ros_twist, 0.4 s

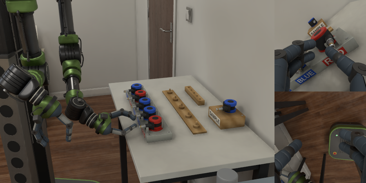R 249 -450 973, 14 1 -99, -99 -9 -14, 62, tips 0 -40 146, 12 39 147, -12 39 146. L 463 -192 908, 96 27 -3, 17 -69 -70, 16, tips 0 17 147, 12 -16 146, -12 -16 147. Base. Camera 646 -1301 1510, -13 91 -39, 99 13 -3

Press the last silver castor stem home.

right_twist: {linear: {x: -0.001, y: -0.002, z: -0.001}, angular: {x: 0.00, y: 0.01, z: 0.00}}
right_gripper: {position: 0.062}
right_thumb: {thumb_x: 0.000, thumb_y: 0.000, thumb_z: 0.000}
right_index: {index_x: 0.000, index_y: 0.000, index_z: 0.000}
right_middle: {middle_x: 0.000, middle_y: 0.000, middle_z: 0.000}
left_twist: {linear: {x: -0.061, y: -0.023, z: 0.156}, angular: {x: 0.00, y: 0.00, z: 0.00}}
left_gripper: {position: 0.015}
left_thumb: {thumb_x: 0.000, thumb_y: 0.000, thumb_z: -0.004}
left_index: {index_x: 0.000, index_y: 0.000, index_z: 0.000}
left_middle: {middle_x: 0.000, middle_y: 0.000, middle_z: 0.000}
cmd_vel: {linear: {x: -0.001, y: -0.001}, angular: {z: -0.005}}
